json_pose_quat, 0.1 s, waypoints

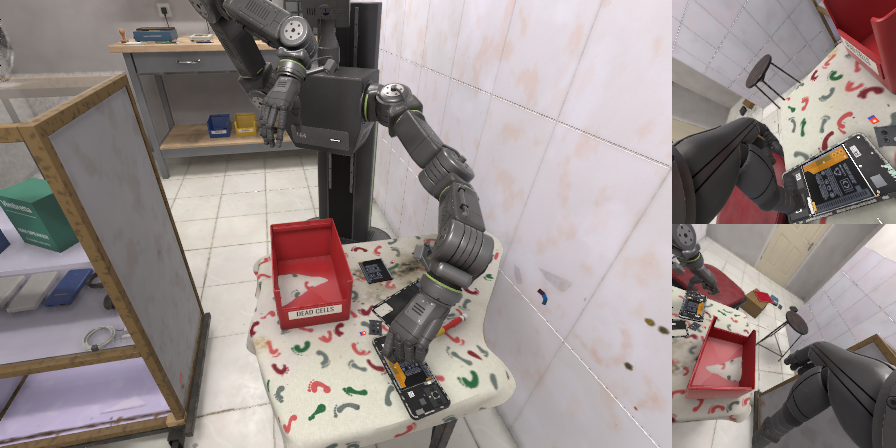R 407 59 878, 0 0 -100, 100 0 0, 81, tips 13 -10 103, 18 89 104, 3 90 105, -11 90 102, -24 88 86. L 668 417 637, 3 13 -99, -83 55 5, 19, tips 13 -17 90, 14 -62 91, 5 -37 62, -8 -34 55, -18 -33 50. Camera 1027 434 1127, -76 -32 -56, -39 92 0
{"right": {"position": [0.407, 0.059, 0.878], "rotation": [0.000, 0.707, 0.707, -0.002], "gripper": 0.081, "thumb": [0.013, -0.010, 0.103], "index": [0.018, 0.089, 0.104], "middle": [0.003, 0.090, 0.105], "ring": [-0.011, 0.090, 0.102], "little": [-0.024, 0.088, 0.086]}, "left": {"position": [0.668, 0.417, 0.637], "rotation": [0.044, -0.470, 0.880, 0.050], "gripper": 0.019, "thumb": [0.013, -0.017, 0.090], "index": [0.014, -0.062, 0.091], "middle": [0.005, -0.037, 0.062], "ring": [-0.008, -0.034, 0.055], "little": [-0.018, -0.033, 0.050]}}

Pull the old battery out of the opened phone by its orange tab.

{"right": {"rotation": [0.000, 0.707, 0.707, -0.001]}, "left": {"position": [0.675, 0.417, 0.602], "rotation": [0.052, -0.458, 0.886, 0.055], "gripper": 0.020, "thumb": [0.014, -0.017, 0.090], "middle": [0.005, -0.037, 0.063]}}
